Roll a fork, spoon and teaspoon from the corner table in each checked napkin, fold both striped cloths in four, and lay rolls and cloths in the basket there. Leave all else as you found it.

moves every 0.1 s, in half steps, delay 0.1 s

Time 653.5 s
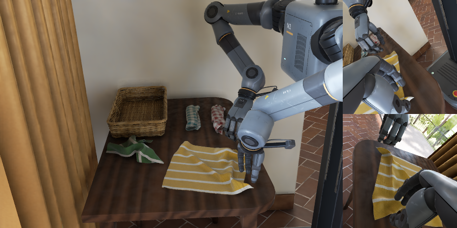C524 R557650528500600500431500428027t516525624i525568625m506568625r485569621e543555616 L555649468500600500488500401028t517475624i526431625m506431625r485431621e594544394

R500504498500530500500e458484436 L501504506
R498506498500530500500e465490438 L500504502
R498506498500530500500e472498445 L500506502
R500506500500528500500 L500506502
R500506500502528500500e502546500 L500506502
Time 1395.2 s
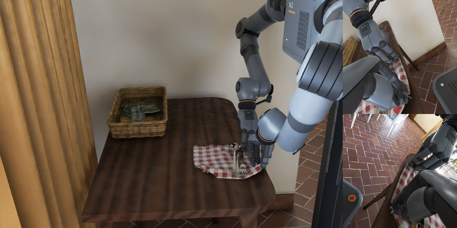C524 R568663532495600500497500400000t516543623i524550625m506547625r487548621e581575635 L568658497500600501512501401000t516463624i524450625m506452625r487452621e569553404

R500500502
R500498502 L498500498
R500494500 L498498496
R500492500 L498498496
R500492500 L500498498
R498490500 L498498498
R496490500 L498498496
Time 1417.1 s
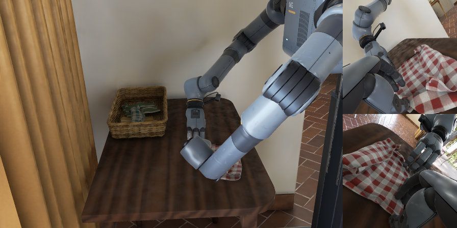C524 R521663540500600499491499400031t517523623i526571624m506571624r485571621e577585626 L521661503504593536489537408023t517472623i525432625m506432625r486432621e558566418

L489502489t499503500
L486502487t499504501
Rt499499501 L488502487
L488502487t500505501
L486502485
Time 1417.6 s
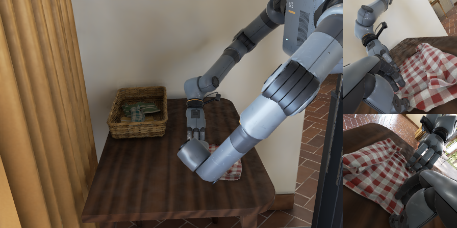C524 R521663540500600499491499400031t517523623i526571624m506571624r485571621e577585626 L519661501504593537489537408023t517472623i525432625m506432625r486432621e558566418

L486502487
L489502489t499505500
L489504489
L489504489
L489502489t499505501
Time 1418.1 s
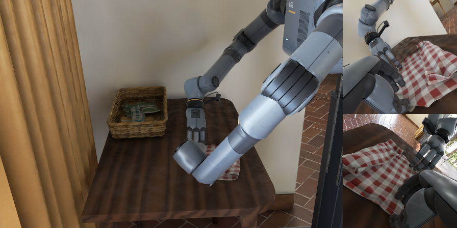C524 R521663540500600499491499400031t517524624i526571624m506571624r485571621e577585626 L516661497504593537489537408024t517473623i525432625m506432625r486432621e557566419

Rt500498500 L487502489
L489502491
L493504495t498504501
Rt500498500
hold
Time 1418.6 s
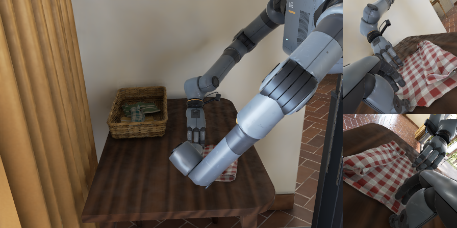C524 R521663540500600499491499400031t517523624i526571624m506571624r485571621e577585626 L514661496504593537489537408025t517474623i525432625m506432625r486432621e557566419

hold
Lt498505501
Lt498509501i500497500m500496500r500497500
Rt500498500 L498504502496502500500t498510501
L500504502494502501500t498510500
L500506504494502501500t499510500r500499500
L500506502494502501500t499509500
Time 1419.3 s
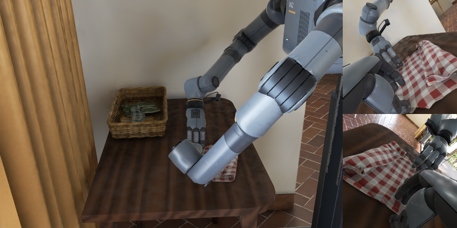C524 R521663540500600499491499400031t517523623i526571624m506571624r485571621e577585626 L514661496504594534488535407031t516476624i526429625m506429625r485429621e556565420

L500504502494502501500
L502506504494502501500
L502506504492502501500
L500506502494502501500t500505501
hold
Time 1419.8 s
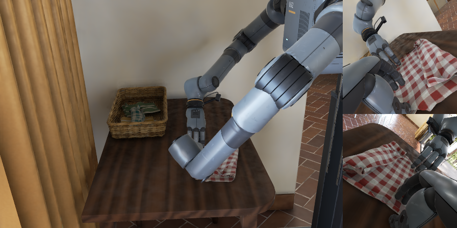C524 R521663540500600499491499400031t517523623i526571624m506571624r485571621e577585626 L514661497504596528486529405035t516480623i526429625m506428625r485429621e554563421

Lt500504501
Lt500503501
hold
Lt500503501
L502506500t500502500
L502508500496500500500
Rt500498501 L502510502490500501500
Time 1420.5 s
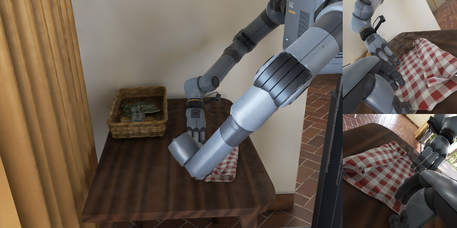C524 R521663540500600499491499400031t517523623i526571624m506571624r485571621e577585626 L514661497504596526485526405033t516479624i526429625m506428625r485429621e554562421

R500504500 L502510502484500502500t501502500
L502510502482500502500
L502510502482500502500
R502506502 L502510500482500502500
L502510498482500502500
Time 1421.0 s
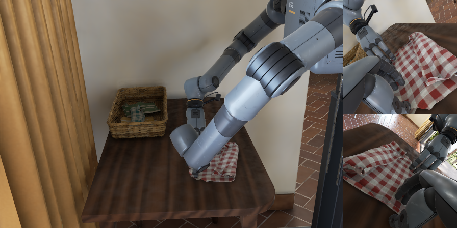C524 R521663540500600499491499400031t517523624i526571624m506571624r485571621e577585626 L514662497502599512485512402032t516478623i526429625m506428625r485429621e550557423

L502510500482500502500
L502510500488500501500
L502508498494500501500
hold
R502508500t501497500
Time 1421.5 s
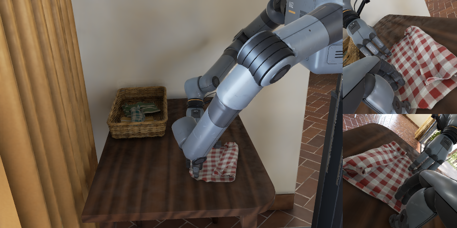C524 R521663540500600499491499400031t516523624i526571624m506571624r485571621e577585626 L515663497500600501485501401032t517478623i526429625m506429625r485429621e546552427

hold
R502506498t501505500i500497500m500495500r500495500 L502506500t500497501i499506500m500505500r500505500
R503506494t501505500 L502506504
R503506490i500497500m500495500r500495500 L505506507t500496500i499507500m500506500r500505500
R502506486t501507499i500497500m500495500r500495500 L505508511t500493500i499507500m500506500r500505500
R501506488i500497500m500495500r500495500 L503508510i499507500m500506500r500505500
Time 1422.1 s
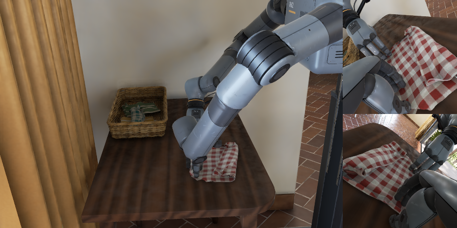C524 R522663539499600499491499400027t516523624i525568624m506565624r486566621e577586625 L515663498500600500485500401025t516477624i525436625m506435625r486434621e546552427

R501506492i500497500m500495500r500494500 L503506506t501493500i499507500m500506500r500505500
Rt501505500i500497500m500495500r500494500 L502506504t501492499i499507499m500506499r500505500
Rt501505500i500497500m500495500r501494500 Lt501492499i499507499m500506499r500505500
Rt501506500i500496500m500495500r501494500 Lt500493500i499506500m500505500r500505500
Rt501508499m500495500r501494500 Lt500494500i500505500m500504501r500505500
